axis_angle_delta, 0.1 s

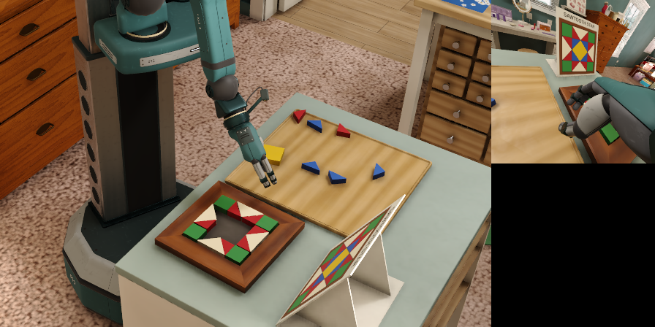R 582 72 77, 20 34 -92, 93 -36 7, 37, tips 15 21 124, 24 73 125, 6 73 125. Base. Camera 1789 -756 1352, -64 41 -65, 51 86 4

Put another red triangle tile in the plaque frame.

position: -2.1 6.8 0.0; rotation: -0.36 0.09 0.93 12.9; thumb: 0.0 0.0 0.0; index: 0.0 0.0 0.0; middle: 0.0 0.0 0.0
base: 0.0 0.0 0.0
